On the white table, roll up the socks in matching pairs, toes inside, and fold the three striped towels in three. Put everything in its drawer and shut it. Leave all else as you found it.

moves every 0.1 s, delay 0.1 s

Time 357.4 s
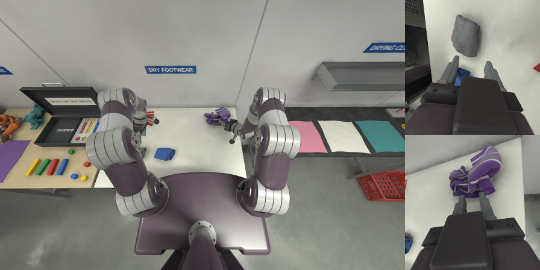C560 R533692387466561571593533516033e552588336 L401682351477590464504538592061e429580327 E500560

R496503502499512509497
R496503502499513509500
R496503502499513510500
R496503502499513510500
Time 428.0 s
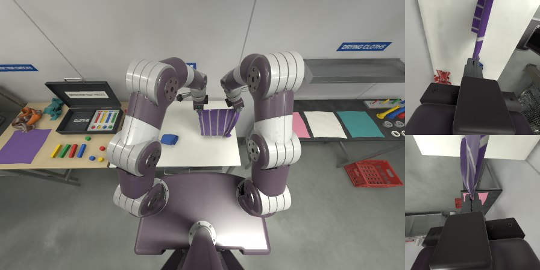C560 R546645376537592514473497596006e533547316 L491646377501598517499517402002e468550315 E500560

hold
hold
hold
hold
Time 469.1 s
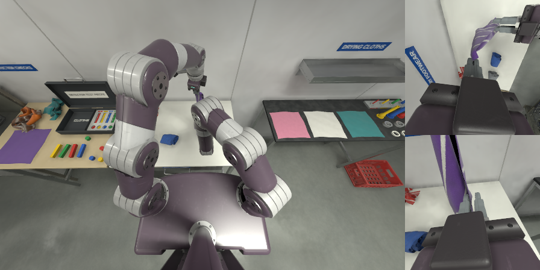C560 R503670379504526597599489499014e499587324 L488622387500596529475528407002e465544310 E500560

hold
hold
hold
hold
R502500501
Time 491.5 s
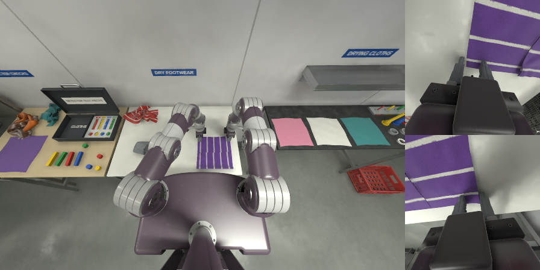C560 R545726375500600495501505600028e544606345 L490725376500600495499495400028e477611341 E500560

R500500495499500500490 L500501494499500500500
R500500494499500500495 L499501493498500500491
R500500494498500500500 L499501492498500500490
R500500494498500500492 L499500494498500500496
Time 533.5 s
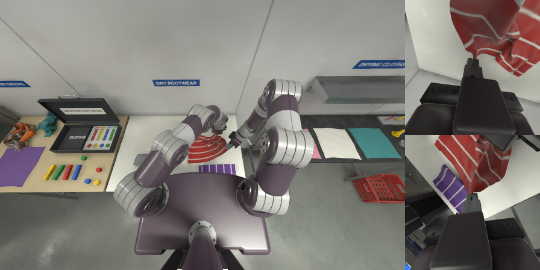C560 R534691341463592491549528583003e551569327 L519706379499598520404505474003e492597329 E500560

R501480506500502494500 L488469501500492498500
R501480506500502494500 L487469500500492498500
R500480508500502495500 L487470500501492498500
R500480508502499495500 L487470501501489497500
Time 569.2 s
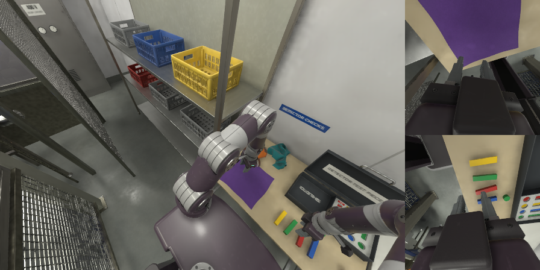C550 R607688268498600498577503563039e592564255 L558691347498600498516498401042e537571329 E550550

B547500500
B537500500
B525500500
B512500500
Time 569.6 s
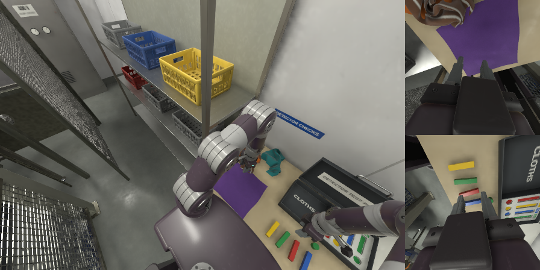C550 R606688267498600498577503563039e590564253 L557691346497600498516498401042e535570328 E550550

hold
hold
hold
hold
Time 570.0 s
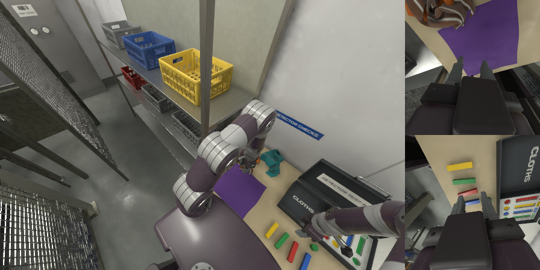C550 R607688268498600498577503563039e593564256 L558690347498600498516499401042e538570330 E550550

hold
hold
hold
hold
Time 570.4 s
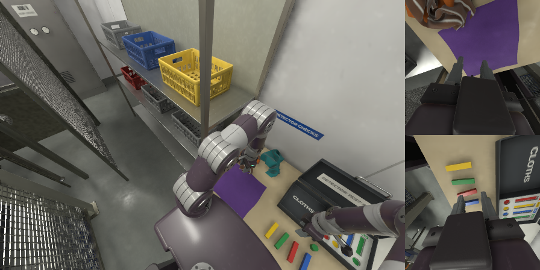C550 R607688268498600498577503563039e592564255 L558691347497600498516498401042e536571329 E550550

hold
hold
E493501
E471506
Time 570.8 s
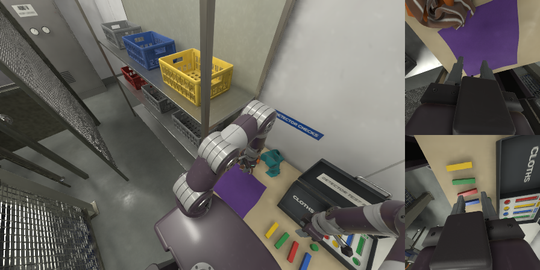C550 R607688268498600498577503564039e592564256 L558691348498600498516498401042e536571330 E550550

E438514
E408521
E391525
E394524
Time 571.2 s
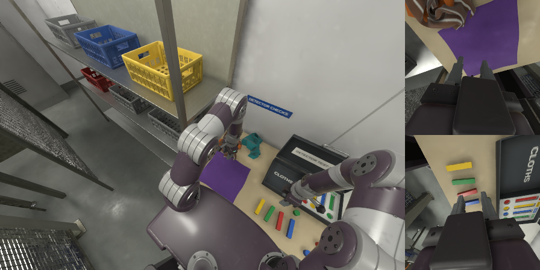C554 R591687303499600497553503585039e580563286 L519690363498600497546498411042e505570339 E532554

E417519
hold
hold
hold
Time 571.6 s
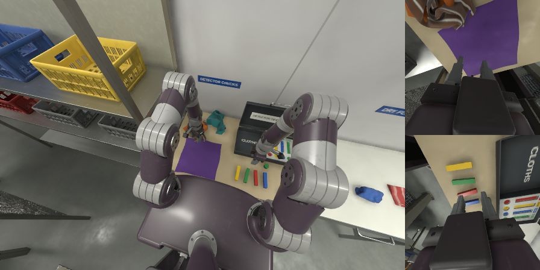C558 R568686328500600497528503596039e563562309 L483689366499600497569498428042e475569339 E516558

hold
hold
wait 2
L510506513500504500500
L520512527500509499500
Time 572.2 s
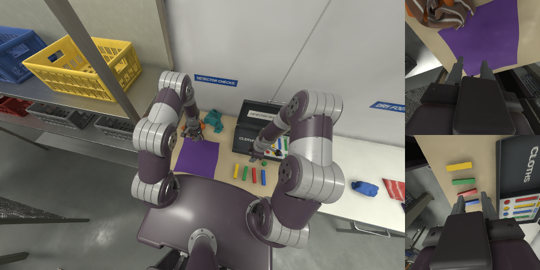C558 R567686329500600497527503596039e562562310 L482689366499600497569498428042e475570340 E515558

L524517531500511499500
L522518528500511498500
L518520523501510498500
L514521518501510498500
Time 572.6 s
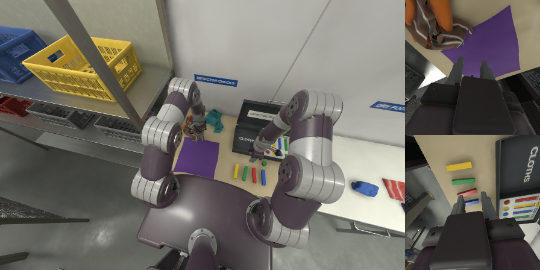C558 R567686328500600497527503596039e562562309 L491696379500600496558497418042e480582345 E515558

L510523513501511499500
L507524508501510499497
L503526504500506499500
L501528501
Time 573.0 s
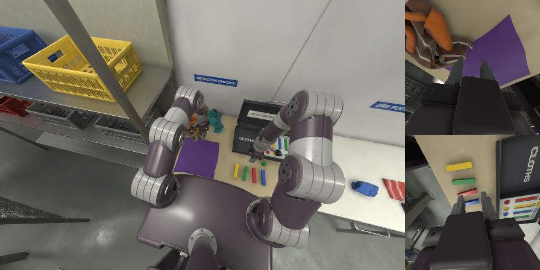C558 R567686328500600497527503596039e562562309 L496706384501600496545496411039e482594348 E515558

L499531499500501499500
L499530498500500499500
L499519499500500499500
L499507499
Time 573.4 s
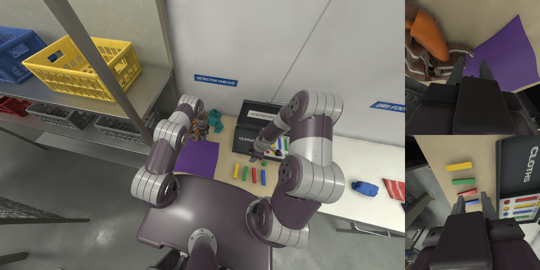C558 R567686328500600497527503596039e562562309 L495719384502600495544495411039e482605350 E515558

hold
hold
hold
L500499499
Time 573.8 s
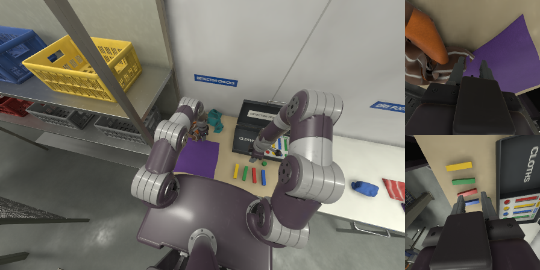C558 R567686328500600497527503596039e562562309 L495720384502600495544495410039e482605350 E515558

L500501500
L500506500
L499510501499500499497
L499511502
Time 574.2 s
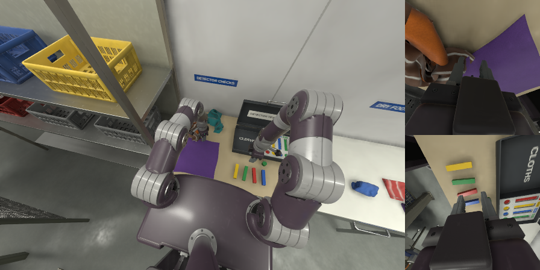C558 R567686329500600497527503596039e562562309 L495722385503600495544494410036e482608350 E515558

L499511501
L500511500500500500500
L500508500
hold
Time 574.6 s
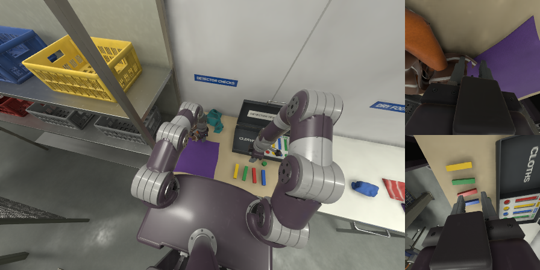C558 R567686328500600497527503596039e562562309 L495727386503600494544493411036e481613351 E515558

hold
hold
hold
L499499501500500500495
L499500502500500500490
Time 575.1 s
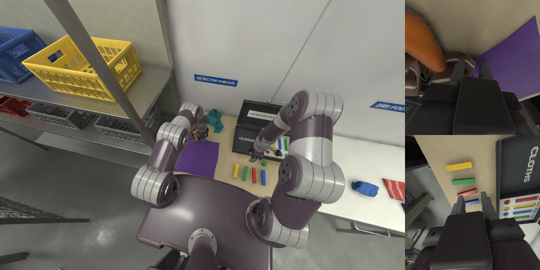C558 R567686328500600497527503596039e562562309 L495727386503600494544493411036e481613351 E515558

L498500502
L498499502500500500493
L498499502
L498499501500500500494
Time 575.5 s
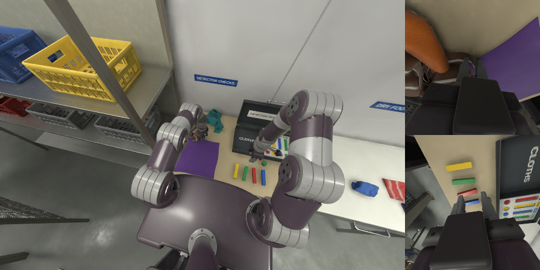C558 R567686328500600497527503596039e562562309 L495727387503600494544493411019e481614351 E515558

L498499501
L499499502500500500495
L499499502
L498499501500500500495
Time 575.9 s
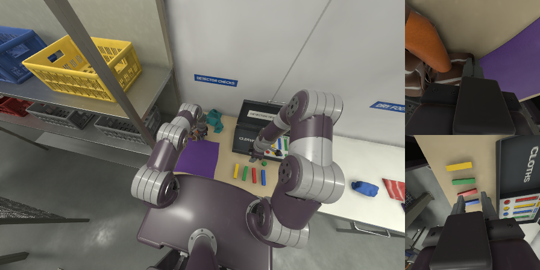C558 R567686328500600497527503596039e562562309 L494727388503600494544493411006e480615351 E515558

L498499501
L499499501
hold
hold
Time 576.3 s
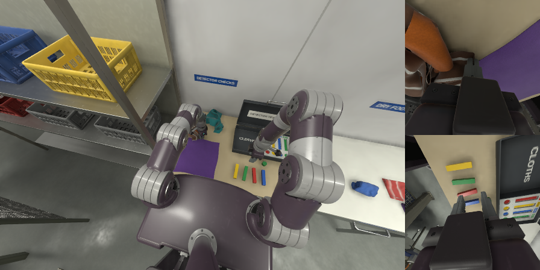C558 R567686328500600497527503596039e562562309 L494727389503600493544493411002e480616351 E515558

hold
L499491499502500500500
L498482499503500501500
L497477498503500501500
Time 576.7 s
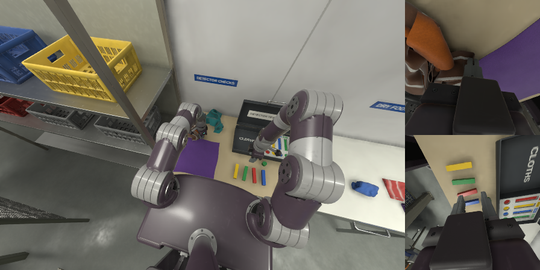C558 R567686328500600497527503596039e562562309 L493724389503600496544495410002e480611351 E515558

L497478497502500502500
L497477497502500502500
L498477497502500502500
L497476497502501501500
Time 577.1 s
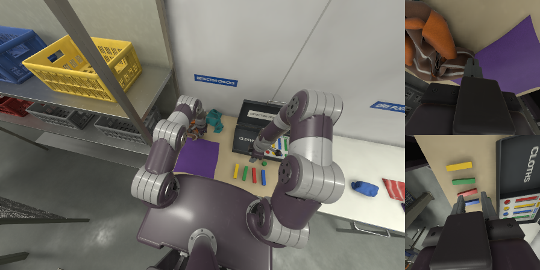C558 R567686328500600497527503596039e562562309 L492714388500600500544500410002e480600350 E515558

L496476497502502500500
L496475497
L496474497501502500500
L496474496501503500500
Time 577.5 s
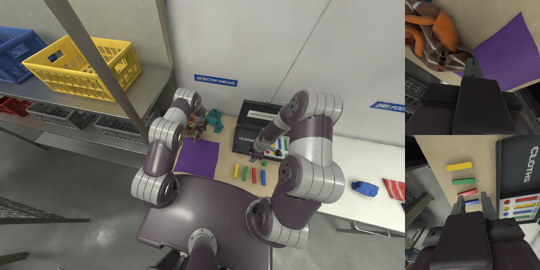C558 R567686328500600497527503596039e562562309 L491704387501600503542502409002e479590348 E515558

L496474496501503500500
L496473496501502500500
L495473496501502500500
L495472496502502499500
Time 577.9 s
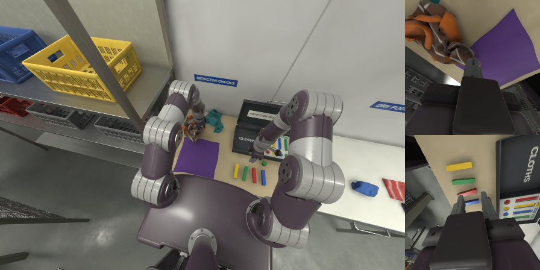C558 R567686328500600497527503596039e562562309 L489693386501600505539504408002e477579344 E515558

L495472496502503499500
L495471495501503500500
L495470495501502500500
L494469495501502500500
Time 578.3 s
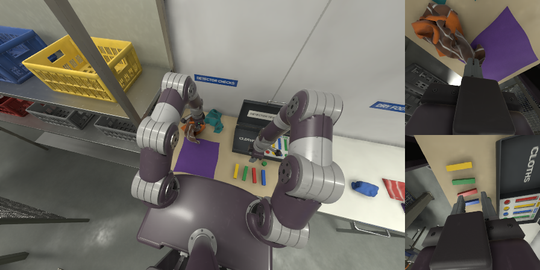C558 R567686329500600497527503596039e562562309 L487681384502600507535506407002e475569339 E515558

L494472495501502500500
L496482496
L499493498
hold
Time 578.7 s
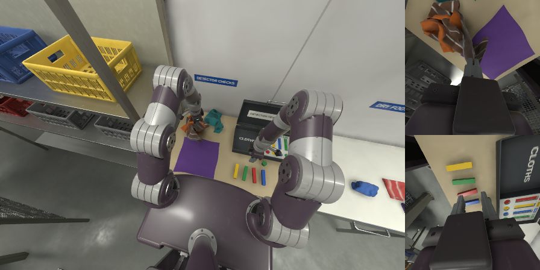C558 R567686329500600497527503596039e562562310 L486673383502600508534507406002e473563336 E515558

hold
hold
hold
hold
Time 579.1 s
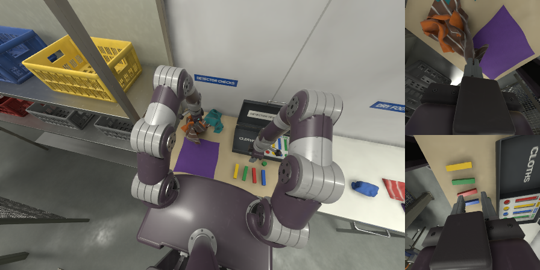C558 R567686329500600497527503596039e562562309 L486674383502600508534507406002e473563336 E515558

hold
hold
hold
hold
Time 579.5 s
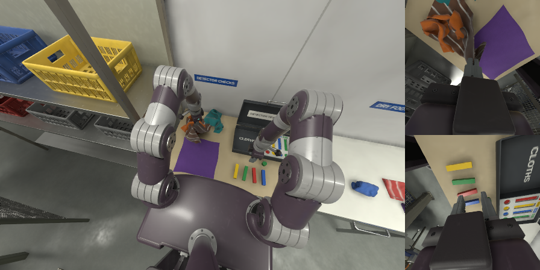C558 R567686329500600497527503596039e562562309 L486674383502600508534507406002e473563336 E515558

hold
hold
hold
hold
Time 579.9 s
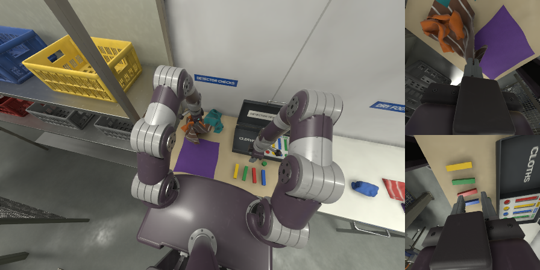C558 R567686329500600497527503596039e562562309 L486674383502600508534507406002e473563336 E515558

hold
hold
hold
L500497499501501500500
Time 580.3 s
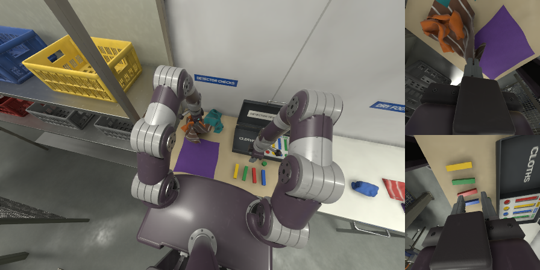C558 R567686329500600497527503596039e562562309 L486674383502600508534507406002e473563336 E515558

L499488497502503500500
L499477496504506500500
L499471495504507500500
L499471495504507500500
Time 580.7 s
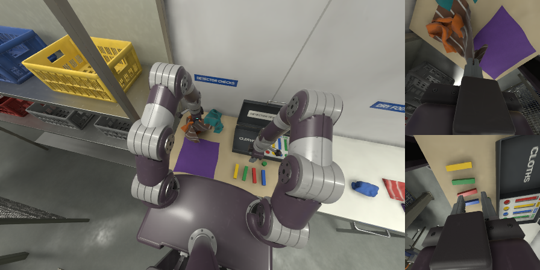C558 R567686329500600497527503596039e562562309 L485664382503599513526512404002e472557331 E515558

L499471496504507500500
L499471497504507500500
L499471497504507500500
L499471497504507500500
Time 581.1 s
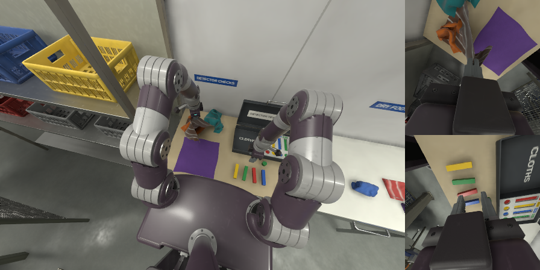C558 R567686329500600497527503596039e562562309 L485652381505598519516518403002e470549323 E515558

L499470497504507500500
L499470497505508500500
L500470497506509501500
L500471497507510502500
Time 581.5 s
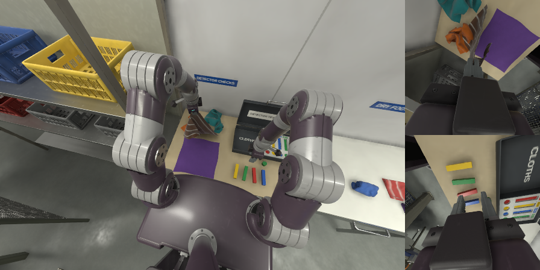C558 R567686329500600497527503596039e562562310 L485642380507596525506525403002e467542314 E515558

L501471497508511502500
L502470497508511502500
L502470496508511502500
L503470497508511502500
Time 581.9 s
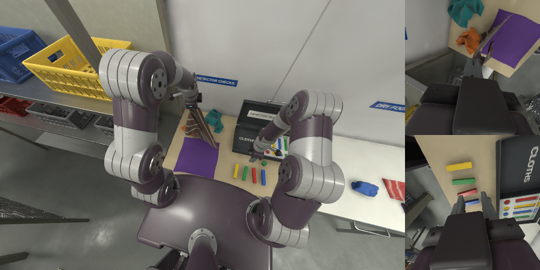C558 R567686329500600497527503596039e562562310 L486629379509593535490536407002e465537304 E515558

L503470497509511502500
L503471497508510502500
L502481497505507501500
hold
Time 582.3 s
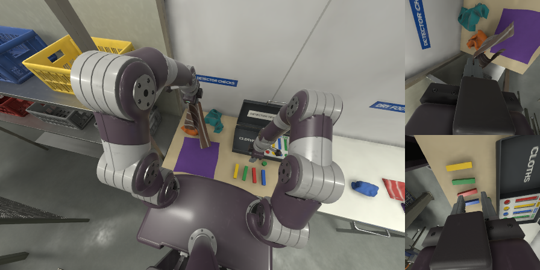C558 R567686329500600497527503596039e562562310 L487619379512589544476545414002e463534296 E515558

hold
L500500500
hold
hold
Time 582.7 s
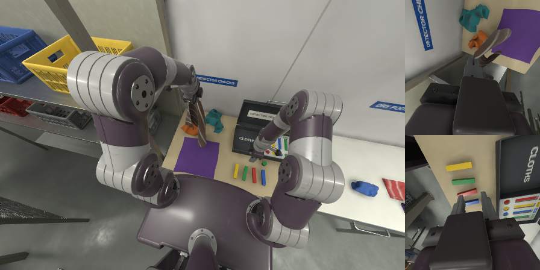C558 R567686329500600497527503596039e562562310 L487619379512589544476545414002e462534295 E515558

R500497498 L500497498
R500491499e500493500 L500491498e501491502
R500483499e500484501 L500483499e501482502
R499476499e500477501 L500476499e500476502
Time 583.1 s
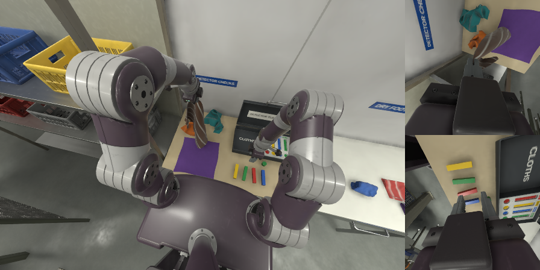C558 R567686329500600497527503596039e562562309 L487618379512589544476546414002e463534296 E515558

R499473499e500474499 L499473499e500476500
R500471499e499473498 L499470499e500476498
R500474499e500475499 L499473498e500477499
R500478499e500479501 L500478498e501478501
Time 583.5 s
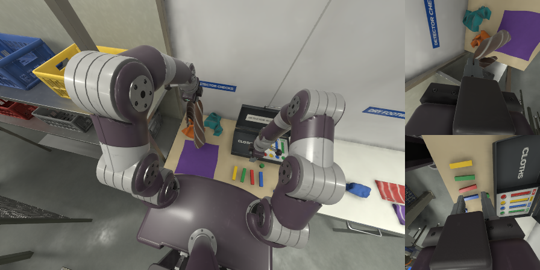C558 R567684329500600497527503596039e562561309 L487617379512589544476546414002e462533295 E515558

R500485499e501485504 L500485499e501480504
hold
hold
hold
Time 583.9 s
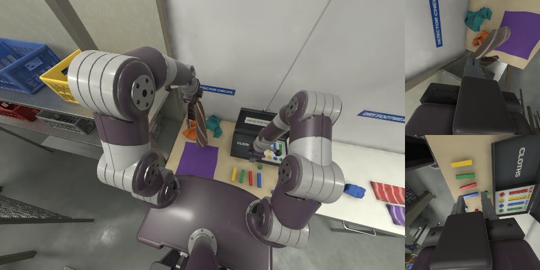C558 R567687329500600497527503596039e562563310 L487619379512589544476545414002e463534296 E515558

hold
hold
hold
hold
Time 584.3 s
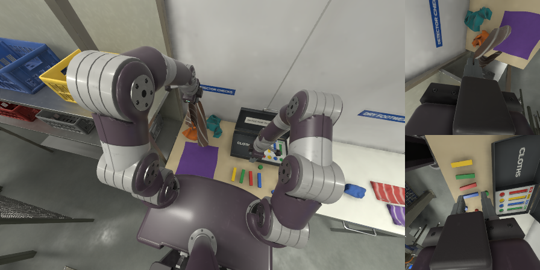C558 R567686329500600497527503596039e562562310 L487619379512589544476546414002e463534296 E515558

hold
hold
hold
hold
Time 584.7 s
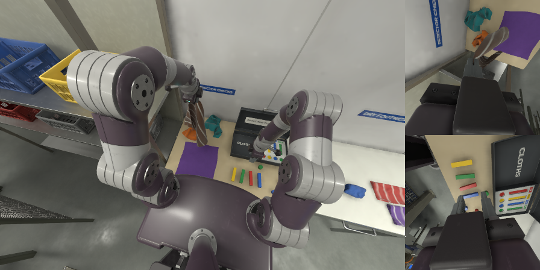C558 R567686329500600497527503596039e562562310 L487619379512589544476545414002e463534296 E515558

hold
hold
hold
hold
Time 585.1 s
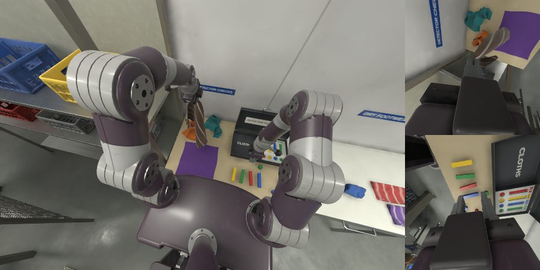C558 R567686329500600497527503596039e562562310 L487619379512589544476546414002e463534296 E515558

hold
hold
hold
hold
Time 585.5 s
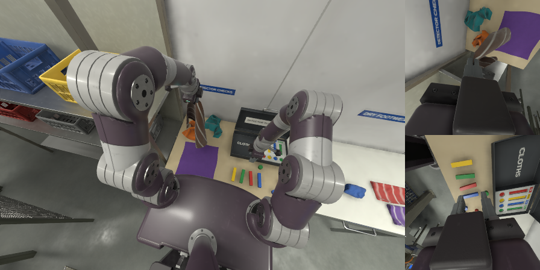C558 R567686329500600497527503596039e562562310 L487619379512589544476545414002e463534296 E515558

hold
hold
hold
hold
